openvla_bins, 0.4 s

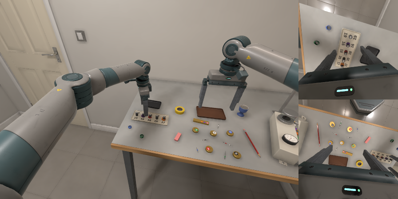R 304 29 647, 0 81 58, -99 -8 11, 128. L -29 52 857, 4 80 60, -19 -58 79, 100. Camera 1466, 0 -81 -59

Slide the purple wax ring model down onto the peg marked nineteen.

128 128 128 128 128 128 255 125 137 134 128 128 127 128
